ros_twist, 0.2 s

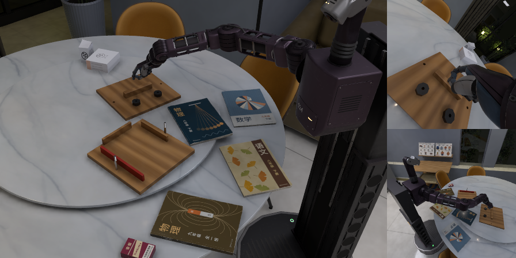R 535 -569 108, 4 3 -100, 50 -86 -1, 0, tips 28 65 80, 24 92 102, 4 34 54, -8 31 49, -19 31 46. Base. Camera 736 852 1020, -22 -74 -63, -96 27 2

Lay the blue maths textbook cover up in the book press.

twist: {linear: {x: -0.001, y: 0.003, z: 0.002}, angular: {x: 0.00, y: 0.00, z: 0.00}}
gripper: {position: 0.000}
thumb: {thumb_x: 0.000, thumb_y: 0.000, thumb_z: 0.000}
index: {index_x: 0.000, index_y: 0.000, index_z: 0.000}
middle: {middle_x: 0.000, middle_y: 0.000, middle_z: 0.000}
ring: {ring_x: 0.000, ring_y: 0.000, ring_z: 0.000}
little: {little_x: 0.000, little_y: 0.000, little_z: 0.000}
cmd_vel: {linear: {x: -0.092, y: 0.245}, angular: {z: 0.03}}
